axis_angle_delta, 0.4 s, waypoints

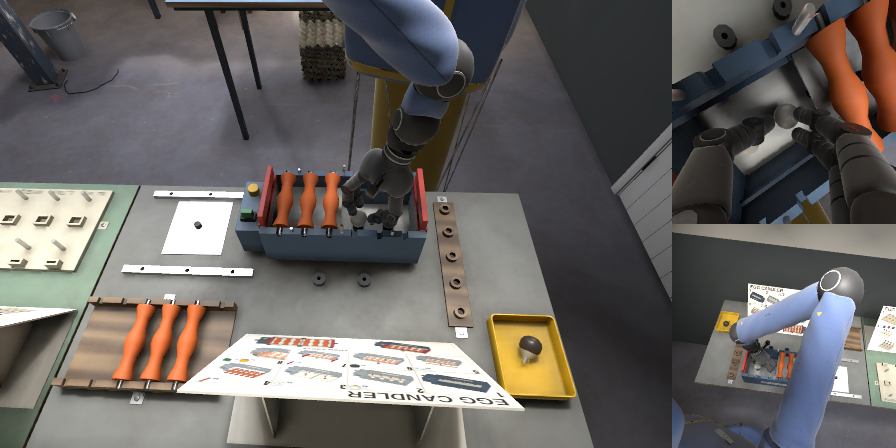R 539 -3 900, 10 -26 -96, -28 -93 23, 22, tips 0 -23 177, 15 21 178, -15 22 178. Base. Camera 1013 112 1570, -52 -20 -83, -34 94 -2

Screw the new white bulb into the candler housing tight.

position: -0.1 0.1 -0.1; rotation: -0.18 0.29 0.94 45.3; gripper: 2.3; thumb: 0.0 0.0 0.0; index: 0.0 0.0 0.0; middle: 0.0 0.0 0.0
base: 0.0 0.0 0.0
